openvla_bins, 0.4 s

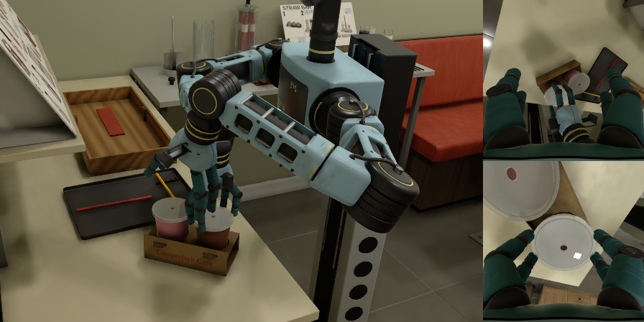R -64 121 1150, -6 88 46, 72 -29 64, 77, tips 19 -46 131, 19 47 131, -19 48 131, -19 -47 131. L -114 51 960, -33 72 61, -74 -60 31, 112, tips 19 65 131, 19 -66 132, -19 -66 131, -19 66 131. Base. Camera 769, 5 -88 -47

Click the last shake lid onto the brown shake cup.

128 128 128 128 128 128 202 127 107 130 128 152 130 128 153 130 128 103 130 128 128 128 128 128 128 255 128 128 128 128 128 128 128 128 128 128 128 128 128 128 128
